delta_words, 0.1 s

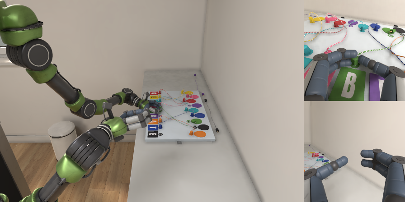R -28 383 605, 83 -13 54, 47 -32 -82, 25, tips 0 -22 129, 12 21 130, -12 21 131. L 40 733 1189, 93 34 15, 15 1 -99, 6, tips 0 15 128, 12 -3 129, -12 -12 131. Base. Camera 1629, -1 50 87, 100 3 0

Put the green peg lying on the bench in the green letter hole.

R away 1 tipaway 0 open 1t500500500i500500500m500500500 L down 1 tipaway 0 close 4t500498500i500499501m500501499 B500500500
